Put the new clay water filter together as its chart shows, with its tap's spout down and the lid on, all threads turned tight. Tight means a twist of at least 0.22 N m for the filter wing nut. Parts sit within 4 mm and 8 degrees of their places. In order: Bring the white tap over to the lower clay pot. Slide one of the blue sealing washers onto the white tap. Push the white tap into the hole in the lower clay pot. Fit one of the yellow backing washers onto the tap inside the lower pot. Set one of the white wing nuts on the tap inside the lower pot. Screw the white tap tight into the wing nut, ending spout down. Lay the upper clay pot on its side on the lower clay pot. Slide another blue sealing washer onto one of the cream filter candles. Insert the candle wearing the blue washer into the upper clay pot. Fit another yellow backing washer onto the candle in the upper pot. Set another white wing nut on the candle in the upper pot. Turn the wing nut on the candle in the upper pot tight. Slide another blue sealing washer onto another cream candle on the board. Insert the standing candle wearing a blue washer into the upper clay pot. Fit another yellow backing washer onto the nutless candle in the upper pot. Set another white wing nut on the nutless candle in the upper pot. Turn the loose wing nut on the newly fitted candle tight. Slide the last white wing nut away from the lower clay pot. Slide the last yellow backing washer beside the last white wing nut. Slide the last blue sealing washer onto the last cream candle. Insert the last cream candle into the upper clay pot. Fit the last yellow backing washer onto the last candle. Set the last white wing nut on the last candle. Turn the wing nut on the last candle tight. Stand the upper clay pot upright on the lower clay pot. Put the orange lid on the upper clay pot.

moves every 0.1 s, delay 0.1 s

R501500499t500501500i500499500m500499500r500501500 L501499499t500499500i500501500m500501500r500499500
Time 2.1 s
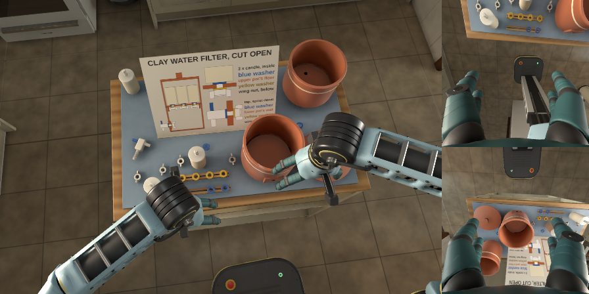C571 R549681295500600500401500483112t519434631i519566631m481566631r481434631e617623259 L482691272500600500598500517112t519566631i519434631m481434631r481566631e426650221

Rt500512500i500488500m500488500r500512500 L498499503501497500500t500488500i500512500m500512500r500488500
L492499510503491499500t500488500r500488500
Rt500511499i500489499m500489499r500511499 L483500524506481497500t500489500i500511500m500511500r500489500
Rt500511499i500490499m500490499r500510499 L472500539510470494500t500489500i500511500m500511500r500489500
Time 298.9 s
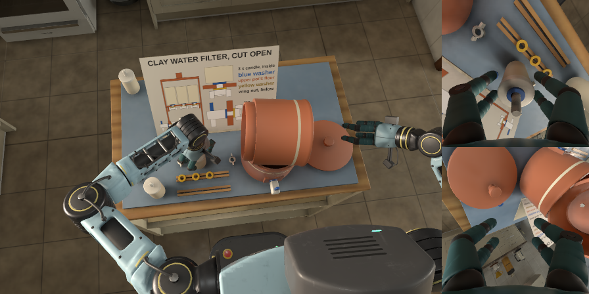C571 R600731340438567541421447468058t519463631i519537631m481537631r481463631e656704244 L482756329500600500436500423058t518537631i519463631m481463631r481537631e429687276

L499501498e510537486
Le509527490
hold
hold
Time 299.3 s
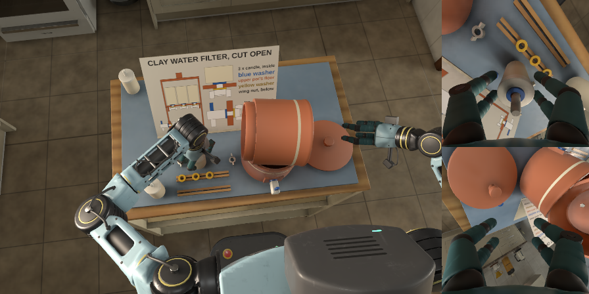C571 R600731340438567541421447468058t519463631i519537631m481537631r481463631e656704244 L482756329500600500436500423058t518537631i519463631m481463631r481537631e432698271

hold
hold
Lt500495500i500505500m500505500r500495500
hold
Lt500495500i500505500m500505500r500495500
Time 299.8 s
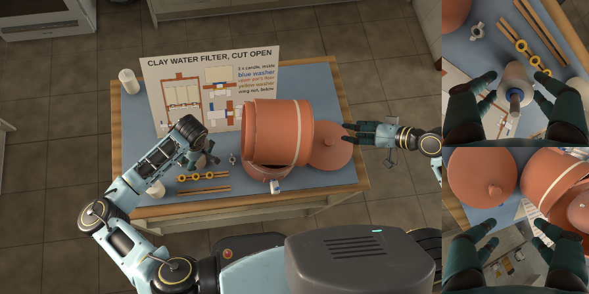C571 R600731340438567541421447468058t519463631i519537631m481537631r481463631e656704244 L482757329500600500436500423056t518536631i519464631m481464631r481536631e432700271

Lt500495500i500505500m500505500r500495500
Lt500495500i500505500m500505500r500495500
Lt500495500i500505500m500505500r500495500
Lt500495500i500505500m500505500r500495500
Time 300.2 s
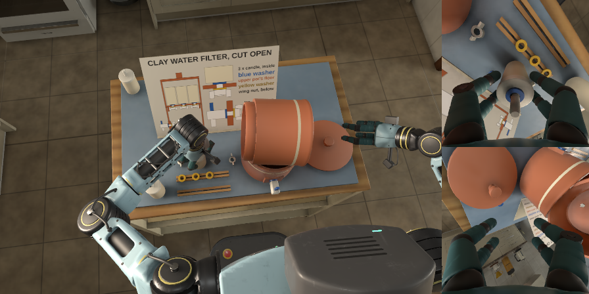C571 R600731340438567541421447468058t519463631i519537631m481537631r481463631e656704244 L482757329500600500436500423043t518529631i519470631m481470631r481530631e432700271

Lt500495500i500505500m500505500r500495500
Lt501500500i500505500m500499500r500499500
Lt500492498i500513497m500512497r500487497
Lt500483494i500526490m500527490r500474490
Lt500475490i500536482m500537483r500463482
Lr500464483
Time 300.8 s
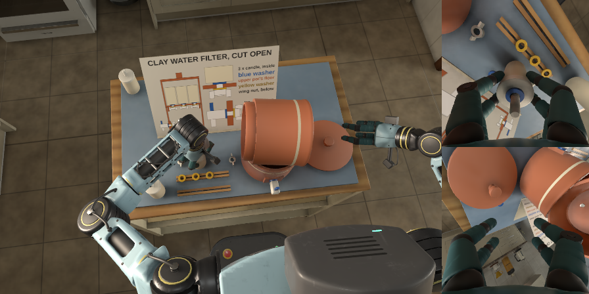C571 R600731340438567541421447468058t519463631i519537631m481537631r481463631e656704244 L482757329500600500436500423032t519524630i519476631m481475631r481525631e432700271

R503499504502505502500 L500494499t499478491
R507498511503510504500 L500488499
R514497523507521509500 L502475497500500498500
R521496534510530514500 L505461494500500497500
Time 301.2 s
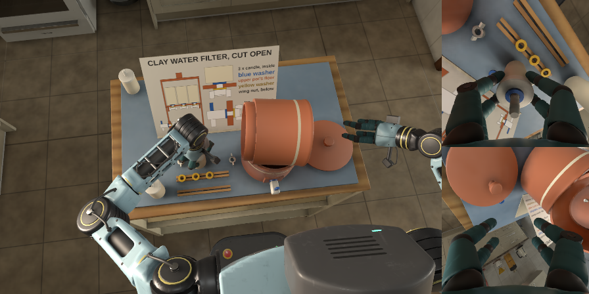C571 R601730342439565546421446472058t519463631i519537631m481537631r481463631e656705244 L482755329500600500436500423031t519523630i519476631m481475631r481524631e432699271

R525495540514536521500 L510447489500500494500
R526493540518538526500 L515436484500501492500
R523491534522535531500 L518430481500501490500
R519488525526530534500 L520427479500502490500
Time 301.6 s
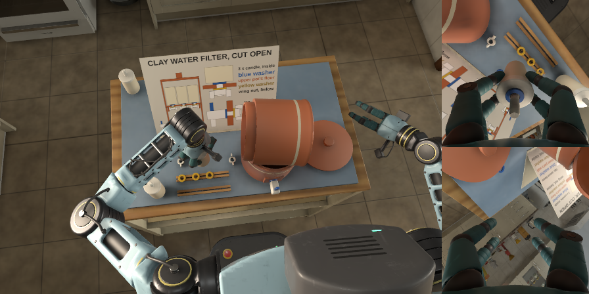C571 R609728355450543575428431491058t519463631i519537631m481537631r481463631e648713239 L486738326506600501436505423031t519523630i519476631m481475631r481524631e430696271

R512486513528522537500e433542485 L519426479500502489500e494476508
R506485502530514538500e413544492 L520426479499502489500e494470510
R497484489531503539500 L520426479499502489500e492462510
R488482477532494539500 L520425479499502489500e495463511
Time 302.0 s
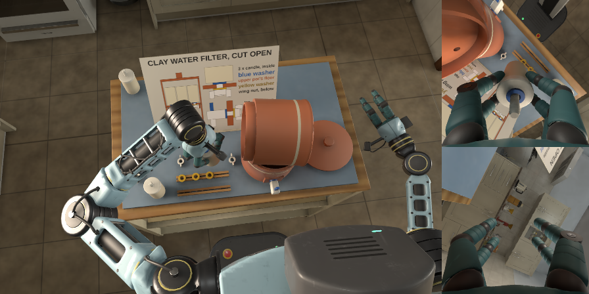C571 R613723360460500591458411481058t519463631i519537631m481537631r481463631e629727234 L492715320518598501436513424031t519523630i519476631m481475631r481524631e428689273

R480481464532483538500 L520425479500501488500e496462509
R476481453530476536500 L521426479500501488500e502467512
R474483444527468533500 L526430479500501488500e505472514
R474486437524463530500 L532437480500502488500
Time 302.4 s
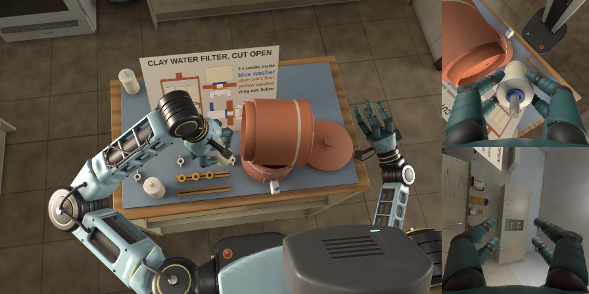C571 R606717349454455576501414450058t519463631i519537631m481537631r481463631e604734236 L499691314530596501437521425031t519523630i519476631m481475631r481524631e426677276

R475489434520459526500 L544452483500502488500
R478491435517459522500 L555468486500502489500
R482493446513465516500 L567483489500502488500
R488494459510473511500e508499498 L574493490500502488500
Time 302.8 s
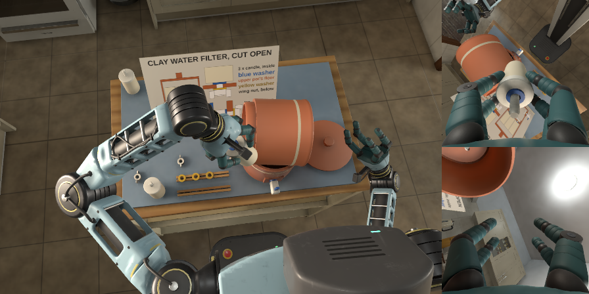C571 R598713329446428543547432444058t519463631i519537631m481537631r481463631e602734236 L513677309541591501439528426031t519523630i519476631m481475631r481524631e432671283

R493496474506483506500 L578497491500502488500
L578500492500501488500
R499499493502496501500 L577504496501501488500e547509527
L574509502501501488500
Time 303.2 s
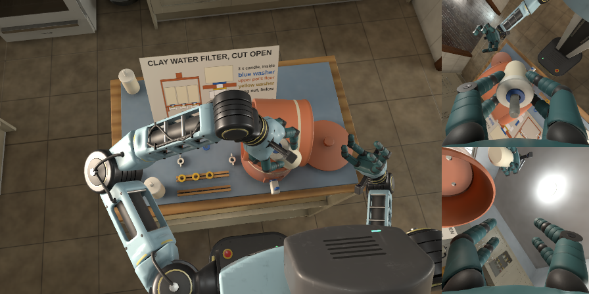C571 R595712320445421528562439450058t519463631i519537631m481537631r481463631e604734234 L537676306551586500441535427031t519523630i519476631m481475631r481524631e445670294

R499499499 L570517512501501487500
L565525522501501487500
R499499499 L560530528502501488500
L555532530502501489500
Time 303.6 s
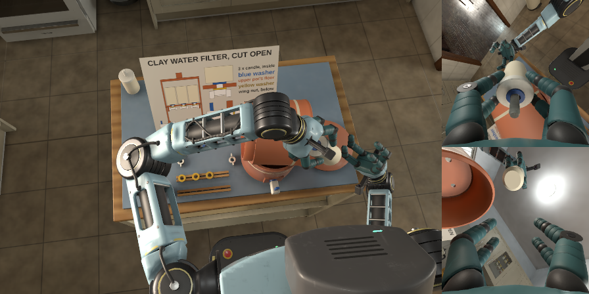C571 R595712320445421527562439450058t519463631i519537631m481537631r481463631e604733235 L560681311561579499445543428031t519523630i519476631m481475631r481524631e459675301

L544527525502500490500
L532520519
L518512511501500495500
hold
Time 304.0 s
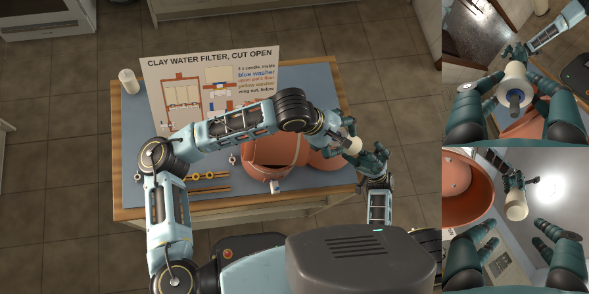C571 R596712320445421527562439450058t519463631i519537631m481537631r481463631e604733235 L574690319568573500448548429031t519523630i519476631m481475631r481524631e469681302

L503502501
hold
L500499499
hold
R499499499
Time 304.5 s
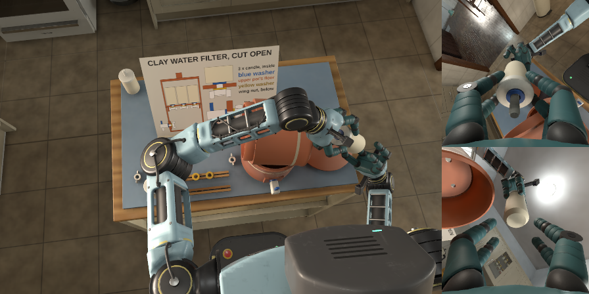C571 R595712320445421527562439450058t519463631i519537631m481537631r481463631e604733235 L576691320569572500449549430031t519523630i519476631m481475631r481524631e470683302

R498497499
R496495498
R493492498500501500500
R491490498
R489488498 Lt499479492i501535482m501535483r501465483
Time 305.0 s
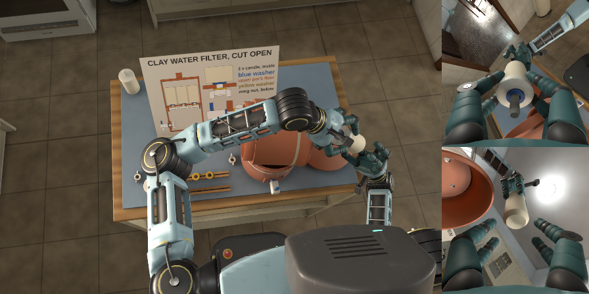C571 R595711320445421527562439450058t519463631i519537631m481537631r481463631e604733234 L576691320570572500449549430031t519523630i519476631m481475631r481524631e470683302

R488486498 Li501535482m501535483r501465483
R486485499 Li501535483m501535483r501465483
R486486499 Li501535483m501535483r501465483
R488489499 Li501535483m501535483r501465483
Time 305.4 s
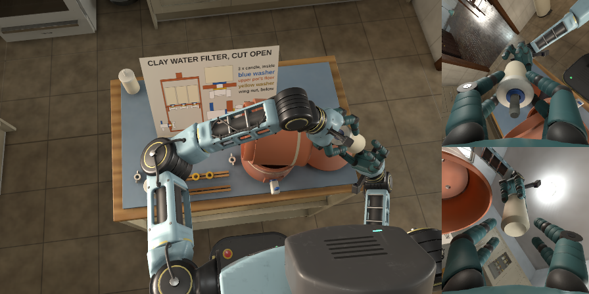C571 R591707320445421528562439450058t519463631i519537631m481537631r481463631e601733233 L576691320570572500449549430031t519523630i519476631m481475631r481524631e470683302

R492492499 Li501535482m501535483r501465483
Li501535482m501535483r501465483
Li501535483m501535483r501465484
Li501535483m501535483r501465484
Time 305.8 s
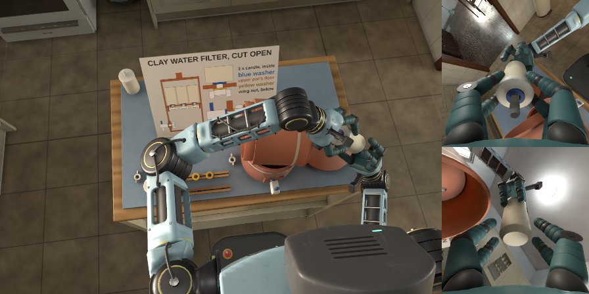C571 R588704320445421528562439450058t519463631i519537631m481537631r481463631e600733232 L576691320570572500449549430031t519523630i519476631m481475631r481524631e470683302

R499499498 Li501535483m501535483r501465484
Li501535483m501535483r501465484
Rt500505500i500495500m500495500r500505500 Li501535483m501535483r501465484
Li501535483m501535483r502465484
Rt500505500i500495500m500495500r500505500 Li502535483m502535483r502465484
Rt500505500i500495500m500495500r500505500 Li502535483m502535483r502465484
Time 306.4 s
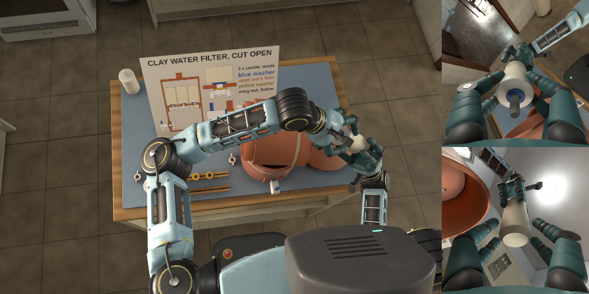C571 R588704320445421528562439450050t519467631i519533631m481533631r481467631e600733232 L576691320570572500449549430031t519523630i519476631m481475631r481524631e470683302

Rt500505500i500495500m500495500r500505500 Li502535483m502535483r502465484
Rt500505500i500495500m500495500r500505500 Li502535483m502535483r502465484
Rt500506500i500495500m500495500r500505500 Li502535483m502535483r502465484
Rt500501500i500495500m500495500r500505500 Li502535483m502535483r502465484
Ri500501500m500499500r500506500 Li502535483m502535483r502465484
Rt500509497i500488497m500488497r500513497 Li502535483m502535483r502465484
Rt500519494i500475492m500475491r500525491 Li502535483m502535483r502465484
